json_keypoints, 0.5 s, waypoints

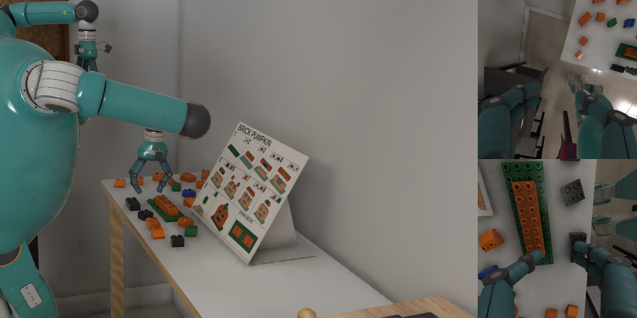R 379 -23 62, -8 3 -100, -97 21 9, 48, tips 0 -32 145, 12 33 147, -12 33 147. L 332 311 320, 0 1 -100, 0 -100 -1, 55, tips 0 37 146, 12 -36 147, -12 -36 147. Base. Camera -530 -1737 681, 56 78 -26, 82 -57 4
{"right": {"points": [389.1, -26.4, 181.6, 412.1, -30.5, 59.1, 345.8, -15.9, 65.1], "thumb": [0.0, -32.0, 144.6], "index": [11.5, 33.3, 146.5], "middle": [-11.5, 33.3, 146.7]}, "left": {"points": [332.4, 309.8, 439.8, 332.4, 273.1, 319.5, 332.5, 348.5, 320.1], "thumb": [0.0, 36.7, 145.8], "index": [11.5, -35.8, 146.5], "middle": [-11.5, -35.8, 146.5]}, "base": [0.0, 0.0, 0.000]}

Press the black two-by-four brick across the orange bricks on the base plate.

{"right": {"points": [337.9, -2.9, 171.2, 374.8, -10.8, 51.2, 301.2, 6.7, 51.2], "thumb": [0.0, -37.0, 145.6], "index": [11.5, 36.5, 146.4], "middle": [-11.5, 36.4, 146.2]}, "left": {"points": [332.4, 311.2, 439.6, 332.4, 273.4, 319.6, 332.4, 348.9, 319.6], "thumb": [0.0, 37.0, 146.0], "index": [11.5, -35.9, 146.9], "middle": [-11.5, -35.9, 146.9]}}
